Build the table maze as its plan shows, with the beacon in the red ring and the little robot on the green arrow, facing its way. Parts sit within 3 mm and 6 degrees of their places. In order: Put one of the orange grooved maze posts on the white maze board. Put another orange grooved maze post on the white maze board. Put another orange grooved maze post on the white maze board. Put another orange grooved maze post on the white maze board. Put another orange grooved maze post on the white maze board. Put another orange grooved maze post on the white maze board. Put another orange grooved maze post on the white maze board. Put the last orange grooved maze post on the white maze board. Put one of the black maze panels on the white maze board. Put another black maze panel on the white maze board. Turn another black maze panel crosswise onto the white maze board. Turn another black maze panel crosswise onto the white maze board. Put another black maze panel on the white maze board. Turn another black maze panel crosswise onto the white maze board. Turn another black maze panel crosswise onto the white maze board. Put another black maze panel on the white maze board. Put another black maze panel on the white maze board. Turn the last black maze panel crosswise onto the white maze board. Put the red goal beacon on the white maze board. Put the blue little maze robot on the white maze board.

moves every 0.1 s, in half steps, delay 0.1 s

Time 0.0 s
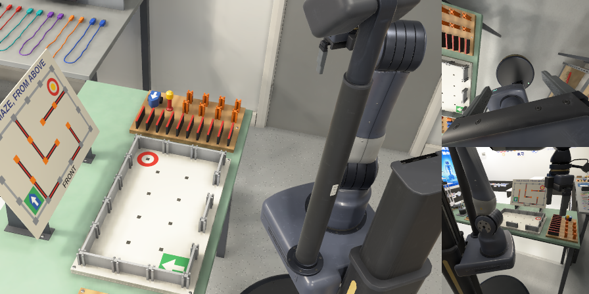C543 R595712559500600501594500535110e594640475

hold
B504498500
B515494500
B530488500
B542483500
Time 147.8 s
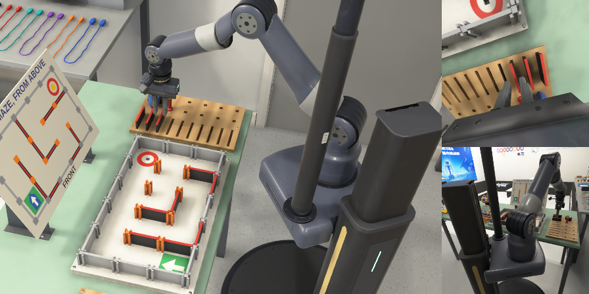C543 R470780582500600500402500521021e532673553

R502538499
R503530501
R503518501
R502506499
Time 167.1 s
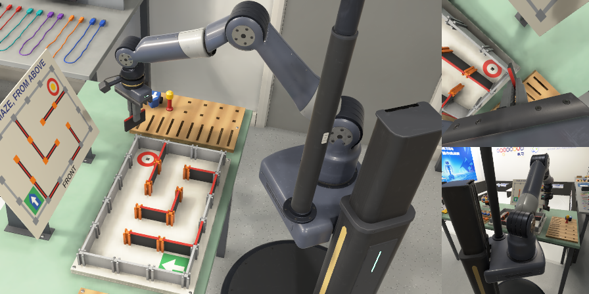C543 R453767553500600500430500572006e528671537

R501498416500534500500
R501498416500534500500
R501498416500536500500
R500498414498536501500
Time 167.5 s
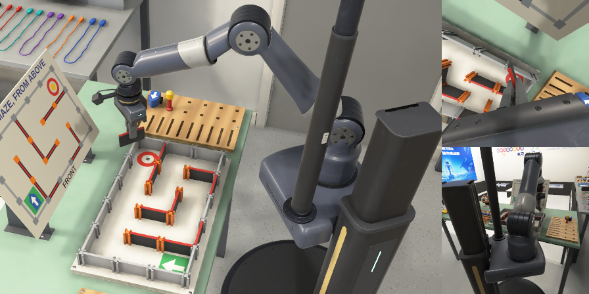C543 R453767534500600500452500587006e529669528

R500498414498536501500
R501498416500536500500
R501498416500536500500
R501498416500536500500
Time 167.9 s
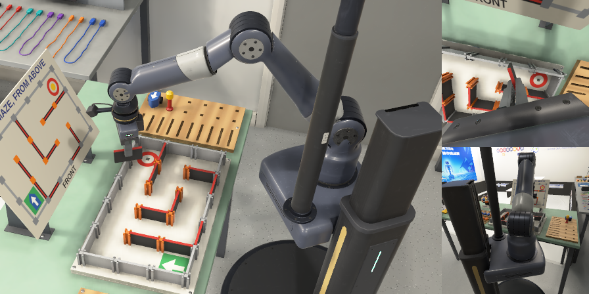C543 R453766516500600500477500597006e529669520

R501498416498536501500
R501500416498534501500
R499502417500534500500
R498504420500534500500
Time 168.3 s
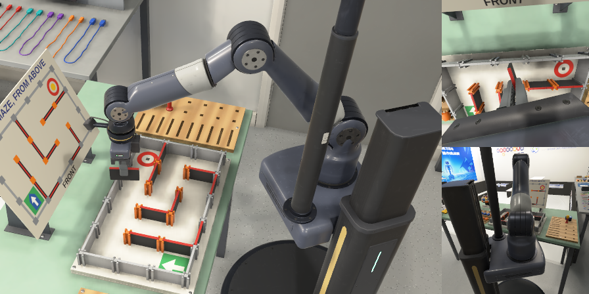C543 R453767499500600500500500600006e528670513

R501514436498530501500
R502520461498522501500
R502516483500512500500
hold
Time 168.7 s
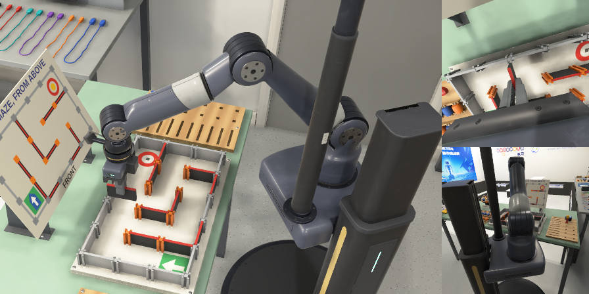C543 R452770487500600500520500598006e527674506

hold
hold
hold
R501506502
R501514502
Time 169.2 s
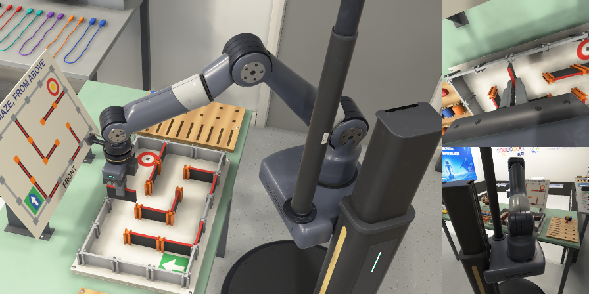C543 R452770487500600500520500598006e527674506

R503520501
R503522501
R503534501
R501544502
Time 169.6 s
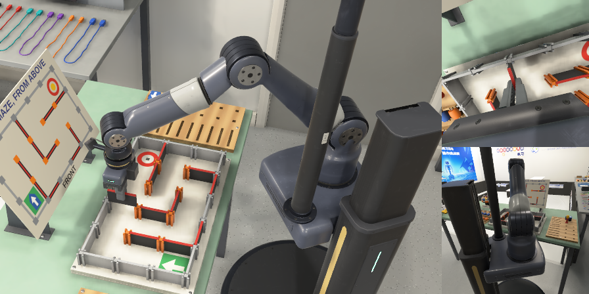C543 R452775487500600500520500598006e525676506

R501542502
R503532501
R503522501
R503514501
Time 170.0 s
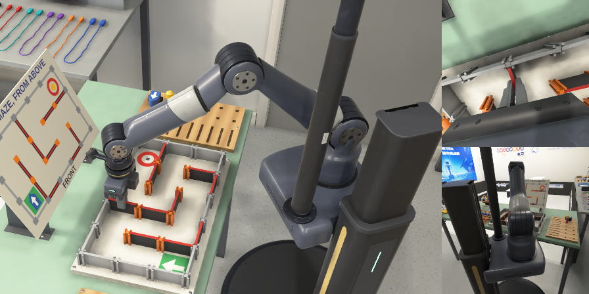C543 R452784487500600500520500598006e522680505

hold
hold
R501502502500500500515
hold
hold
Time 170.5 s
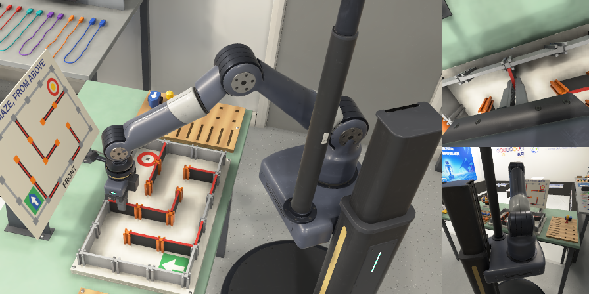C543 R452785487500600500520500598009e522680505

hold
R502486499
R502466499
R503444510498494501500
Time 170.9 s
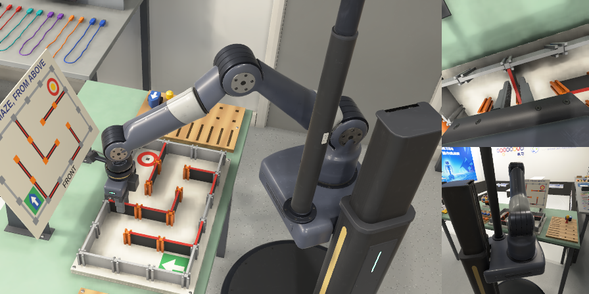C543 R452784487500600500520500598021e523679505

R508430528498482501500
R514436552500472500504
R517456575500466500500
R521478591502464499506
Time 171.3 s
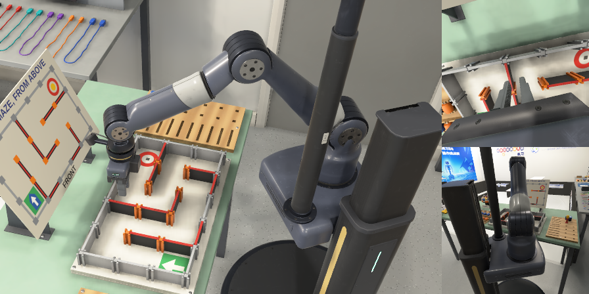C543 R454771493499600499508501600021e527672509

R522490597502464499500
R522496597500464500500
R522500597500464500500
R523500599500462500504
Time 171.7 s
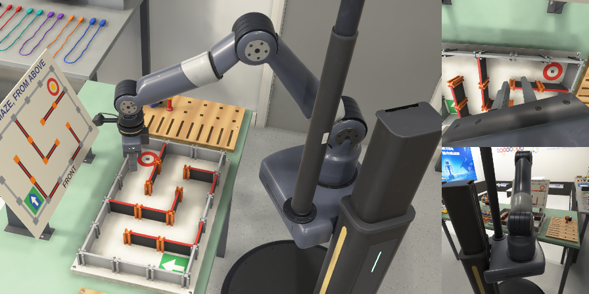C543 R458769516499600499478500597027e532666521

R522498597500462500500
R523498596502464499500
R523498596502464499500
R522498597500464500505
